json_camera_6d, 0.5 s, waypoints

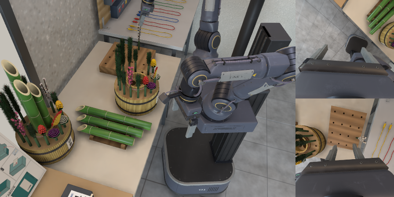R -39 -447 1495, -29 64 71, 1 -74 68, 50. L 118 75 892, -6 68 73, -31 -71 63, 110. Base. Camera 1142, 3 -67 -74
{"right": {"position": [-0.039, -0.447, 1.495], "rotation": [-0.956, -0.206, -0.208, 0.011, -0.736, 0.677], "gripper": 0.050}, "left": {"position": [0.118, 0.075, 0.892], "rotation": [-0.950, 0.185, -0.253, -0.307, -0.713, 0.630], "gripper": 0.110}, "base": [0.000, 0.000, 0.000]}

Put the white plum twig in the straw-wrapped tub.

{"right": {"position": [-0.042, -0.497, 1.571], "rotation": [-0.970, -0.228, -0.078, 0.120, -0.739, 0.663], "gripper": 0.050}, "left": {"position": [0.117, 0.075, 0.892], "rotation": [-0.950, 0.185, -0.253, -0.307, -0.713, 0.630], "gripper": 0.110}, "base": [0.000, 0.000, 0.000]}
